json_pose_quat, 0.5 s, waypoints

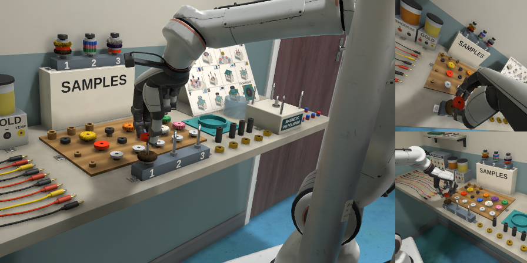R 451 197 104, -1 0 -100, 100 -6 -1, 31, tips 21 40 176, 34 93 178, 8 92 177, -15 61 79, -31 60 72. Base. Camera -360 558 463, 80 -49 -36, -49 -87 10
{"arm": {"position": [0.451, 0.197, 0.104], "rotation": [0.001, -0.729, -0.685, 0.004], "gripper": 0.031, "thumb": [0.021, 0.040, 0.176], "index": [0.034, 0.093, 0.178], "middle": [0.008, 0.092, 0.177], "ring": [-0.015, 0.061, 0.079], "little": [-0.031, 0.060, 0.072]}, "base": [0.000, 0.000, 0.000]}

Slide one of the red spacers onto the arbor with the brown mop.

{"arm": {"position": [0.450, 0.197, 0.092], "rotation": [0.002, -0.729, -0.685, 0.003], "gripper": 0.017, "thumb": [0.023, 0.062, 0.170], "index": [0.032, 0.081, 0.175], "middle": [0.008, 0.081, 0.174], "ring": [-0.015, 0.062, 0.079], "little": [-0.030, 0.059, 0.073]}}
